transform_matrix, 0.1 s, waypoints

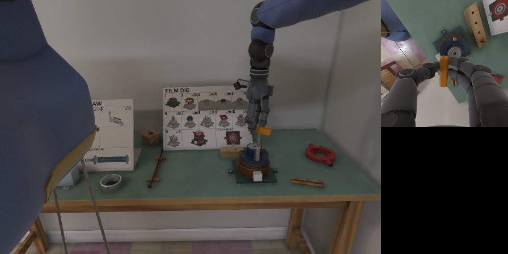R 596 -524 1035, -1 0 -100, 90 -43 -1, 14, tips 0 -20 176, 15 16 178, -15 17 177. Base. Camera -254 -434 1410, 90 15 -41, 15 -99 -4
matrix: 0.429 0.903 -0.012 0.596 0.903 -0.429 0.003 -0.524 -0.002 -0.012 -1.000 1.035; gripper: 0.014; thumb: 0.000 -0.020 0.176; index: 0.015 0.016 0.178; middle: -0.015 0.017 0.177
base: 0.000 0.000 0.000

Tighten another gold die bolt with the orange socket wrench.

matrix: 0.429 0.903 -0.012 0.596 0.903 -0.429 0.003 -0.524 -0.002 -0.012 -1.000 1.041; gripper: 0.000; thumb: 0.000 0.004 0.165; index: 0.015 -0.002 0.170; middle: -0.015 -0.003 0.169
